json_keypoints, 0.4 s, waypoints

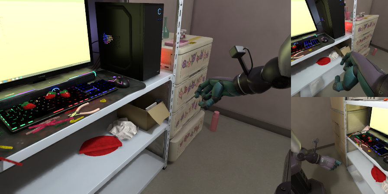R 199 430 94, -40 54 -74, 80 60 0, 24, tips 16 19 107, 17 72 108, 6 44 75, -10 40 66, -22 39 60. Camera -321 243 374, 71 54 -45, 61 -79 2
{"arm": {"points": [246.9, 365.5, 182.7, 181.2, 416.6, 93.5, 216.3, 443.0, 93.6], "thumb": [16.3, 18.7, 107.0], "index": [16.7, 71.6, 107.8], "middle": [6.0, 43.7, 74.5], "ring": [-9.8, 40.4, 66.3], "little": [-21.7, 39.1, 60.0]}}

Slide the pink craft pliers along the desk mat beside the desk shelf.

{"arm": {"points": [178.4, 504.6, 204.1, 129.6, 543.3, 100.5, 150.7, 561.5, 101.1], "thumb": [17.7, 28.0, 106.4], "index": [18.3, 60.6, 107.6], "middle": [6.0, 43.9, 74.6], "ring": [-9.8, 40.6, 66.5], "little": [-21.1, 39.1, 59.5]}}
